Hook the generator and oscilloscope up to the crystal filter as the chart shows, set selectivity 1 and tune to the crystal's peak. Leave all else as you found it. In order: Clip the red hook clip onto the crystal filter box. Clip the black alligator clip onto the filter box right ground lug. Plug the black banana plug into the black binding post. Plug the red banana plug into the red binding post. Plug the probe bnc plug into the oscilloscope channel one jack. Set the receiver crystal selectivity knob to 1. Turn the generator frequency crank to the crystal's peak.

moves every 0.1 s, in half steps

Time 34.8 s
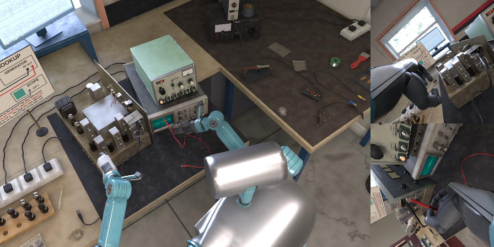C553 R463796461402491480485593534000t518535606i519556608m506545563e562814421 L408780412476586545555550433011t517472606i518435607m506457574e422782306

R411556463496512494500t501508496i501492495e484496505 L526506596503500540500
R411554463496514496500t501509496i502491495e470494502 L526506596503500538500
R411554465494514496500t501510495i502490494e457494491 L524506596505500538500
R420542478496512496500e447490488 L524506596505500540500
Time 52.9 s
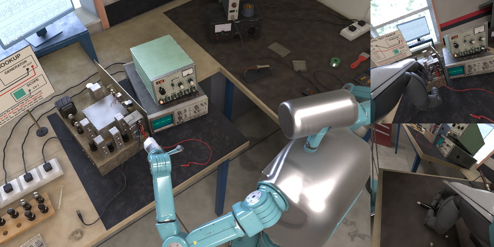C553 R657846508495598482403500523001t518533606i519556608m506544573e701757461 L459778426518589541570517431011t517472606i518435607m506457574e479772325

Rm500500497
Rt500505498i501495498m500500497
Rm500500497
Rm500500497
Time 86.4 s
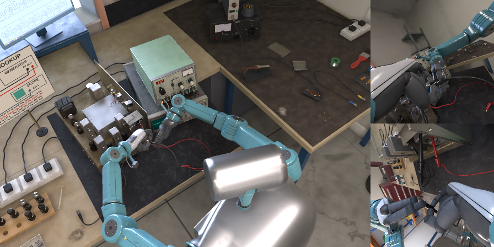C553 R451792441469482407465594493001t518534606i518557609m506545562e536773446 L447792445544583533469548418000t518464605i518443608m506456564e429771341

Rt500497501i500501500
Rt500497500i500502499 Lm500500499
Rt500494501i499508499m500499503
Rt499492500i499512498m500499507
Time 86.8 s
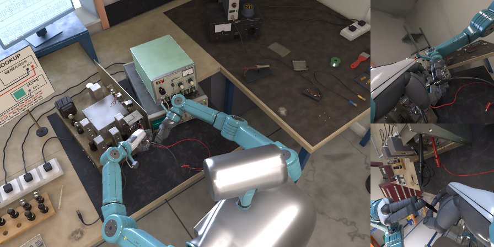C553 R451791441469482407465593493007t518530607i518561608m506544563e536773446 L447792444544584533469548418000t518465606i519444608m506455563e429771341

Rt499495499i499509499m500499508
Rt499498499i500503500m500500506
Rm500500505
hold
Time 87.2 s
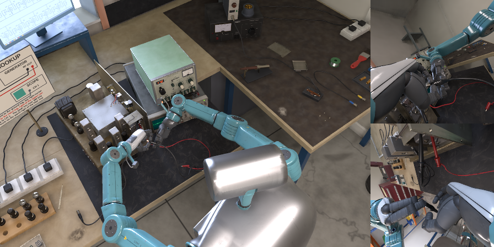C553 R451792441469482407465594493015t517526606i517569607m506544572e536773446 L447792445544584533469548418000t518465606i519444608m506455562e429771341

hold
hold
hold
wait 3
R500502500510506499500
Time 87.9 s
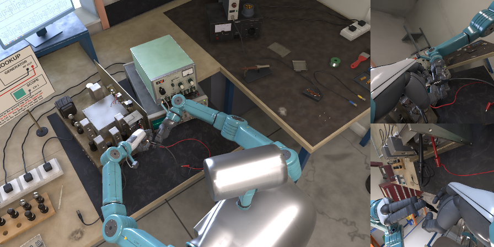C553 R451792441469482407465594493015t517526606i517569607m506543574e536773446 L447792445544584533469548418000t518465606i519444608m506455562e429771341

R500502498522514498500t500502499i500497499m500500499
R504502496534520499500t500501500i500498500m500500501
R506502496542526497500t500502500m500500501
R504500496546528496500t500500501
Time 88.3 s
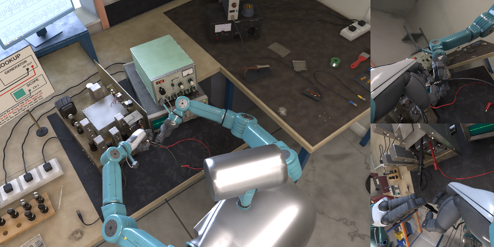C553 R451793440456504410468593520013t517527606i517567607m506543574e549776451 L447792445544584533469548418000t518465606i519444608m506455562e429771341

R502498496546530496500
R502498498546530496500
R502498498546528494500
R502498498548528496500
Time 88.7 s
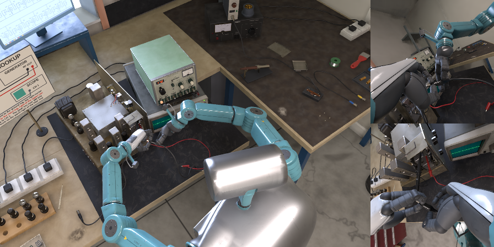C553 R451794440439534428479580556013t517527607i517567607m506543574e558771455 L447792445544584533469548418000t518465606i519444608m506455562e429771341

R500498498548528498500
R498498500548528498500
R498498500548528498500
R496498500548526500500e467492495
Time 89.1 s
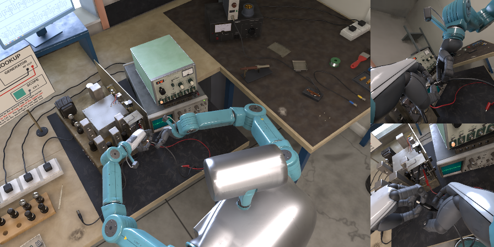C553 R451795441428555458494555583013t517527607i517567607m506543574e556768456 L447792445544584533469548418000t518465606i519444608m506455562e429771341

R496498498550526500500
R496498500550526500500
R494498500548524500500
R494498500540518501500e457498483
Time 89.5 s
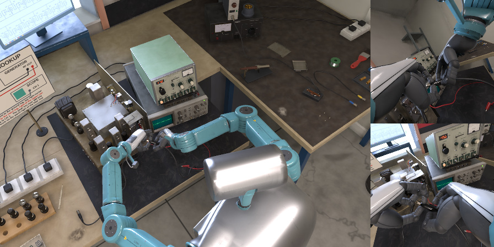C553 R450794443423564494511522597013t517527607i517567607m506543574e547768454 L447792444544584533469548418000t517465606i519444608m506455562e429771341

R496498498530512502500
R500500500516508501500
hold
hold
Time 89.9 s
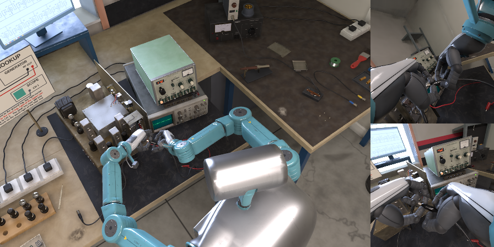C553 R449794443423563508517508598013t517527607i517567607m506543574e543768452 L447792445544584533469548418000t517465606i519444608m506455562e429771341

hold
hold
hold
hold
R498502498
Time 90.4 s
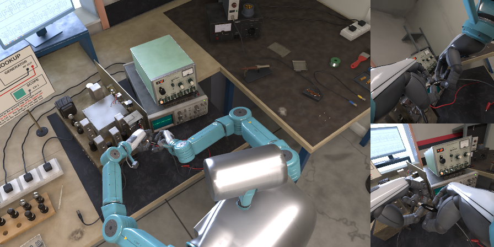C553 R449794443423563508517509598013t517527607i517567607m506543574e543768452 L447792445544584533469548418000t517465606i519444608m506455562e429771341

hold
hold
R500500500
hold
hold
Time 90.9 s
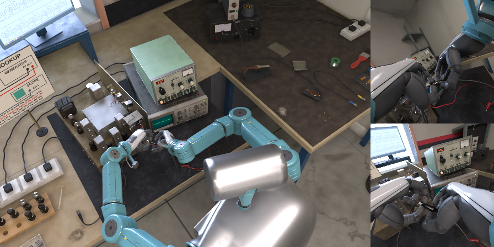C553 R449794443423563508517509598013t517527607i517567607m506543574e543768452 L447792445544584533469548418000t517465606i519444608m506455562e429771341

hold
Rm499500500
Rt500505500i500496500
Ri500495500m500500499
Rm501500500
Ri500495500
Rt500502500i500495500
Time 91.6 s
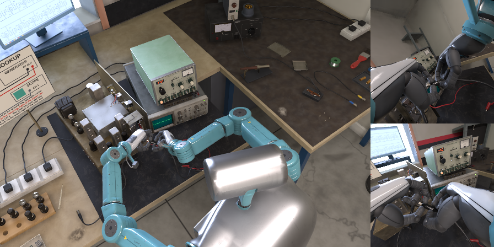C553 R449794443423563508517509598007t517531607i518563608m506543574e543768452 L447792445544584533469548418000t517465606i519444608m506455562e429771341

Rt500497500i500495500
Ri501495500
Ri500495500
Rt500500499i500499500
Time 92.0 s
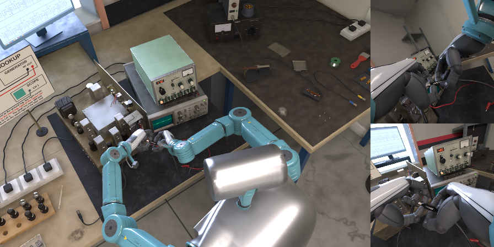C553 R449794443423563508517509598006t517529607i518556608m507543574e543768452 L447792445544584533469548418000t517465606i519444608m506455562e429771341

Rt500503499i500499499m500500499
Rt501506498i501497497m500500497
Rt501506498i501495497
Rm500500497
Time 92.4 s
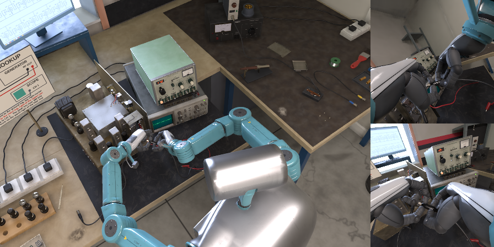C553 R449794443423563508517509598001t518533606i519556607m507544572e543768452 L447792445544584533469548418000t517465606i519444608m506455562e429771341

Rt500505498i501493497m500500497
Rm500500497
Rm500500497
Rm500500497
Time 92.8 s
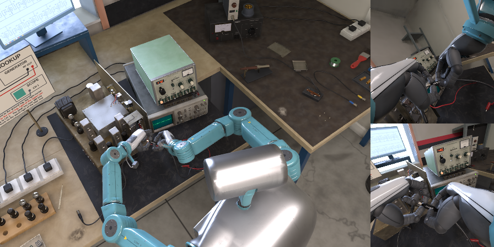C553 R449794443423563508517509598001t518534606i519556608m507544568e543768452 L447792445544584533469548418000t517465606i519444608m506455562e429771341

Rt501506497i502491495m500500497 Lt501494498i501507496
Rt501508496i502489494m500500497 Lt500499500i500501500
Rt501509496i502488494 Lt500501500i500499500
Rt501510495m500501498 Lt500502500i500498500
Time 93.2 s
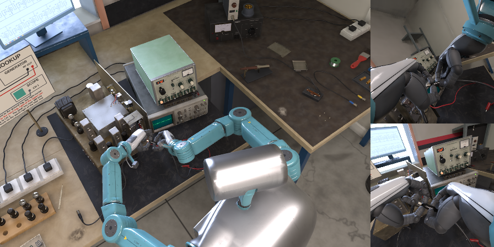C553 R449794443423563508517509598000t518534606i519555608m507544564e543768452 L447792445544583533469548418002t517466606i518443608m506455562e429771341

R500500500 Lt500502500i500498500
Lt500503500i500497500
Lt500508501i499492500m500501503
Lt500508500i499492499m500501506
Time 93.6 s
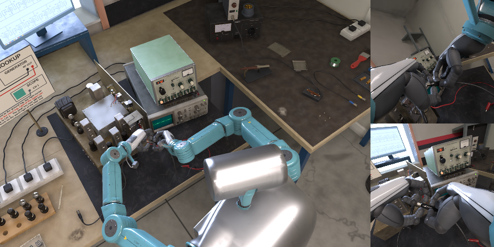C553 R449794443423563508517509598001t517534606i522555608m507545563e543768452 L447792445544584533469548418008t517470606i518439608m506455563e429771341

Lt500504500m500500507
Lt500499500m500500506
Li500499500m500500505
Lm500501504
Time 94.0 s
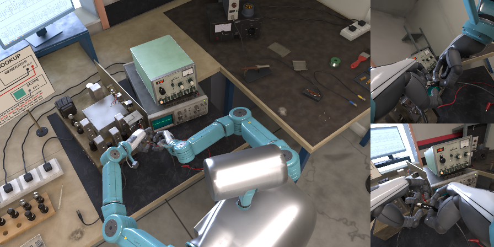C553 R449794443423563508517509598001t517534606i522555608m507545563e543768452 L447792445544583533469548418014t517473607i517433607m506456571e429771341

Lm500500503
Lm500500503
hold
hold
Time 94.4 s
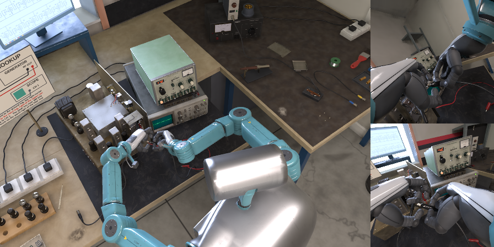C553 R449794443423563508517509598001t517534607i522555608m507545563e543768452 L447792445544584533469548418013t517473607i518433607m506456575e429771341

hold
R500498500t503510494
hold
hold
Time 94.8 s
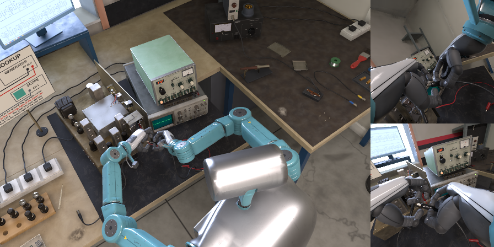C553 R449794443423563508517509598001t517534606i522555608m507545563e543768452 L447792445544584533469548418013t517473607i518433607m506456575e429771341

hold
L494490496m500500499
L483478493
L471464490502498502500
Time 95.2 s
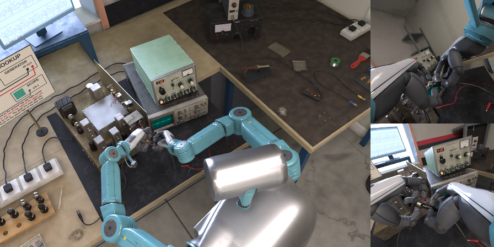C553 R449794443423563508517509598001t518534606i522555608m507545563e543768452 L445790444544584533469548418013t517473607i518433607m506456575e429770341

L463456489502492506500
L465462491505476514500
R500500500 L471474494510462521500e459478441
R499502508496502500500 L478482496514458523500
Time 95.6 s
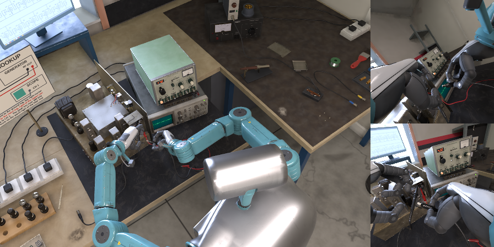C553 R449794443423563508517509598001t518534606i522555608m507545563e543768452 L437782443530586542478549416013t517473607i518433607m506456574e423766333

R499504518490506501500 L482486497514458523500
R500506530482510499500t503510494i499488492 L486490501512462523500
R499506536478510500500 L486492505512466521500
R499508540476512502500 L483494507512464519500
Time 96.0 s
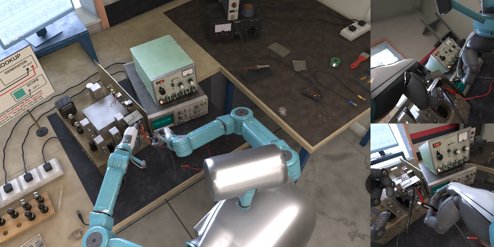C553 R449795448423564505522520595001t519534606i521555608m507545563e545769452 L433780443502584555493554416013t517473607i518433607m506456574e418761326

R497510544474514502500e510496505 L477496512514460523500
R498510548472516502500 L471498516514456525500
R498508552470516502500 L466502521514452527500
R498510552470514500500 L464506523514452527500
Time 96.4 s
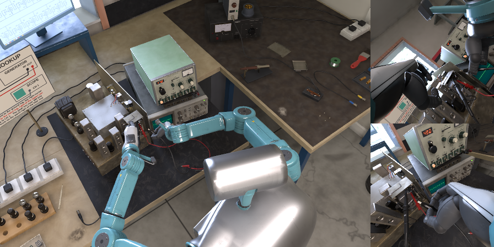C553 R448797458422563500532539586001t519534606i521555608m507545563e547769453 L426779446470576558508563422013t517473607i518433607m506456574e424773330

R494508551472514500500 L462508525514452527500
R488504545476512502500 L464510525514454525500
R477500536486508501500 L472508520512464521500e542522543
R474496528494504500500 L481508514507474515500
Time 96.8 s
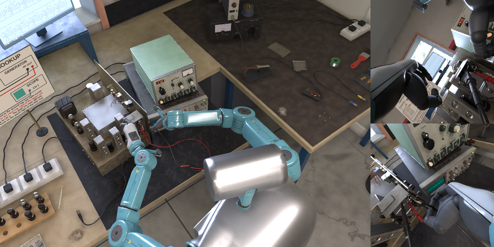C553 R446798468422562496539553575001t519534606i521555608m507545563e544768452 L418780451442563552519572433013t517473607i518433607m506456574e434781340

R475494518 L489504507503486508500
R483494513
hold
hold
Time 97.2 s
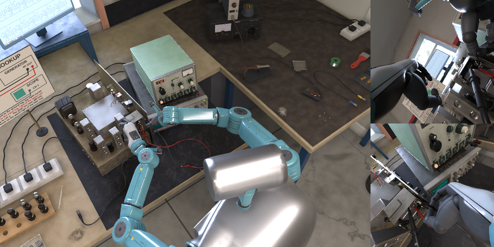C553 R442797471422562496539554575001t519534606i521555608m507545563e541767451 L416780452436560549520574436013t517473607i518433607m506456574e436781342

hold
hold
hold
hold
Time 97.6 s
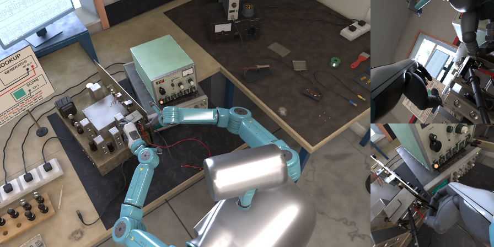C553 R442797471421562496539554575001t519534606i521555608m507545563e541767451 L416780452436560549520574435013t517473607i518433607m506456574e436781342

hold
hold
R500500500496498494500t503512493i501487491
R498498502491496489500t503517491i501483488
R498496502484494481500t503517490
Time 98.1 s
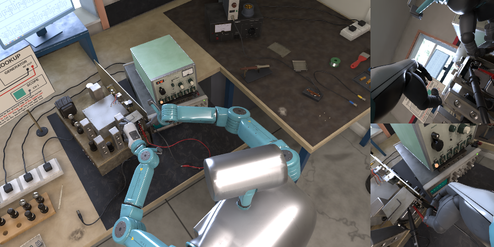C553 R442797471425566492540555573000t520534606i519555608m507545563e539766451 L416780452436560549520574435013t517473607i518433607m506456574e436781342

R498494504482492477500t502518490i504482488
R500496502484492479500
R500498500487496485500
R500498500493498492500
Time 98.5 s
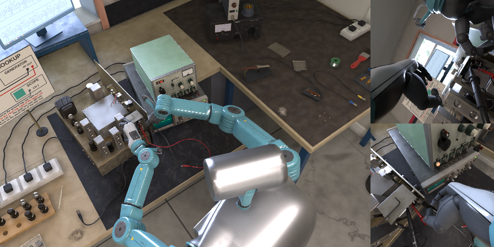C553 R442797471435573481545557569000t520534606i519554608m507545563e533761448 L416780452436560549520574435013t517473607i518433607m506456574e436781342

hold
hold
hold
hold
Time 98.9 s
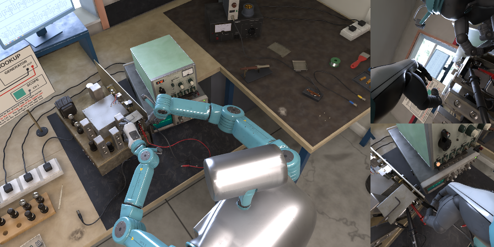C553 R442797471435574481545557569000t520534606i519554608m507545563e532760448 L416780452436560549520574435013t517473607i518433607m506456574e436781342

hold
hold
hold
hold
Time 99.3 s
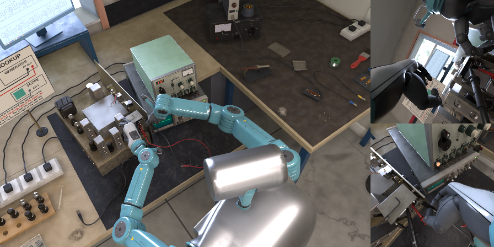C553 R442797471435574481545557569000t520534606i519554608m507545563e532760448 L416780452436560549520574435013t517473607i518433607m506456574e436781342

hold
hold
hold
R500500500504498502500
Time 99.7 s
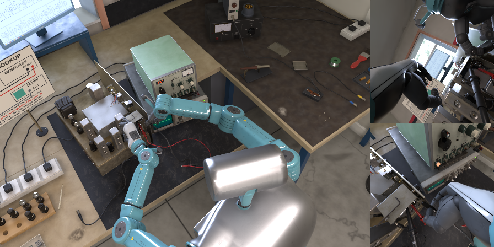C553 R442797471435574481544557569000t520534606i519554608m507545563e532760448 L416780452436560549520574435013t517473607i518433607m506456574e436781342

R498500500508496505500e513500509
R498502500511494507500t500518490
R498500500509494507500
R500500500506496504500
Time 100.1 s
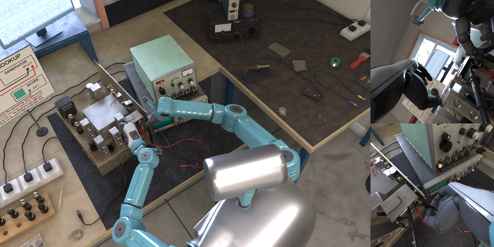C553 R442797471432572484539554575000t519534606i519554608m507545563e535761450 L416780452436560549520574435013t517473607i518433607m506456574e435782342

hold
R500502500500500500500
hold
R500500500
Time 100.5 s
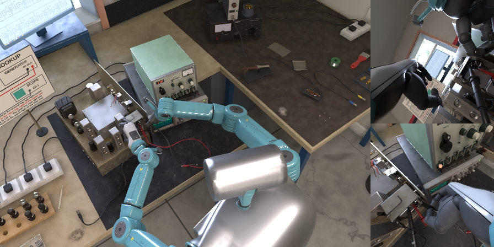C553 R442797471432572484539553575000t518535606i519554608m507545563e536761450 L416780452436560549520574435013t517473607i518433607m506456574e435782342

hold
hold
hold
hold
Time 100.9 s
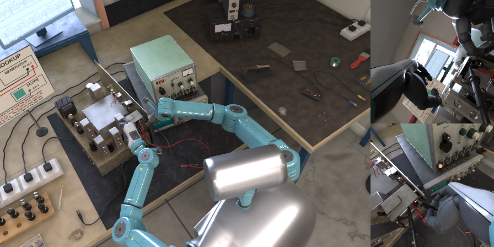C553 R442797471432572484539554575000t518535606i519555608m507545563e536761450 L416780452436560549520574435013t517473607i518433607m506456574e435782342

R496498502
R494498502
R492498505
R491498507
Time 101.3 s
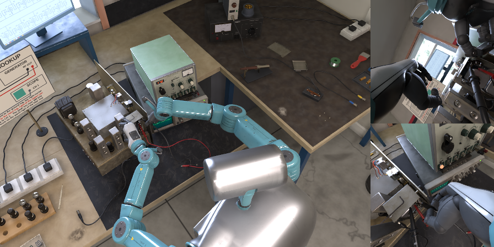C553 R440797472432572484539554575000t518534606i519555608m507545563e534761449 L416780452436560549520574435013t517473607i518433607m506456574e436782342

R491498507
R492498505
R496498502i504481487
hold
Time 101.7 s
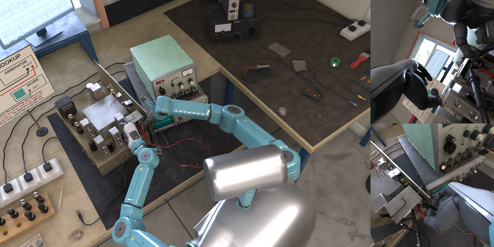C553 R439797473432572484539554575000t518534606i519555609m507545563e533760448 L416780452436560549520574435013t517473607i518433607m506456574e436782342

hold
R500500500
R502500498
R504500498
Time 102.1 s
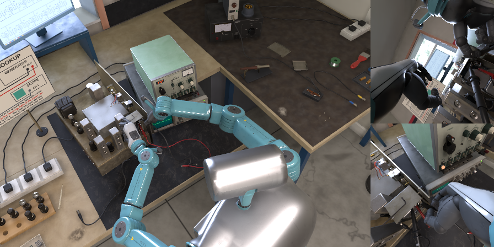C553 R440797472432572484539554575000t518534606i519554609m507545563e533760449 L416780452436560549520574435013t517473607i518433607m506456574e436782342

R506502498
R504502498
hold
hold
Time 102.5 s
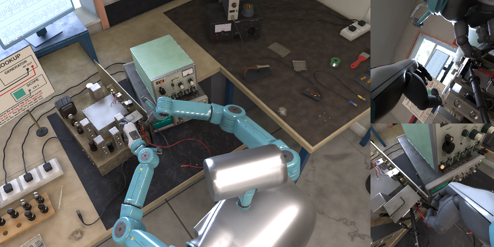C553 R440797472432572484539554575000t518534606i519554609m507545563e534761449 L416780452436560549520574435013t517473607i518433607m506456574e435782342

R502500500 L500498504502506504500
R504500498 L499492510503514510500
R508502495 L497488516503524514500
R510502495 L498484520505532518500
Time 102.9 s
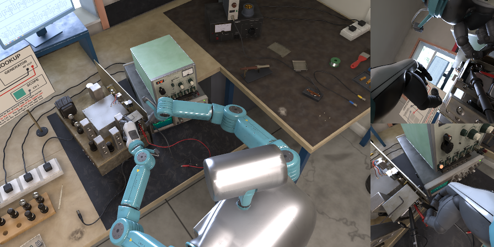C553 R441797472432572484539553575000t518534606i519554609m507545563e535761449 L416778455439554558506576435013t517473607i518433607m506456574e434781340

R510502495504502498500 L498484522506534520500
R508502495506502496500 L498482524506534520500
R508502495509502493500 L496480524505536518500
R506500496511502493500 L496482524507536517500
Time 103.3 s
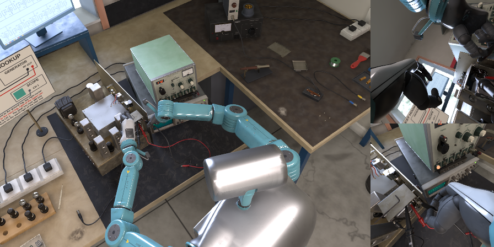C553 R443797471435575489542548577000t518534606i519554609m507545563e536761450 L416774461449543574479578441013t517473607i518433607m506456574e431778338

R504500496509502493500 L496480524508534519500
R502500498508502493500 L496482524506534520500
R496500500 L496484524505536518500
R494500502 L498486524505534518500
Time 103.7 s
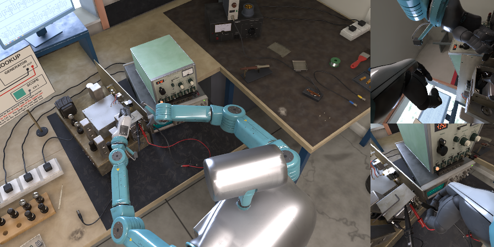C553 R443798471437577493544543579000t518534606i519554609m507545563e534761449 L415770467464533587454575452013t517473607i518433607m506456574e435779343

R494498504 L500488520503528516500
R496498504 L501488514503520512500
L500494506502512506500
L500498502
